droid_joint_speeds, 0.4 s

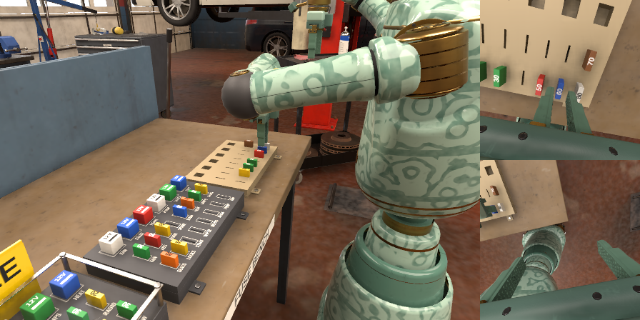R joints 141 61 -101 132 -98 119 -150, 331 -242 300, 0 0 -100, 0 -100 0, 110. L joints 86 10 -88 97 113 -111 122, 430 -17 66, -1 0 -100, 0 -100 0, 20. Torso joints 289. Base. Camera 172 838 427, 33 -84 -43, -93 -36 -1

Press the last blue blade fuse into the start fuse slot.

[0.00, 0.00, 0.00, 0.00, 0.00, 0.00, 0.00, 0.00, -0.05, 0.00, -0.02, -0.01, -0.09, 0.03, -0.01, 0.82, 0.000, 0.000, 0.000, 0.000]
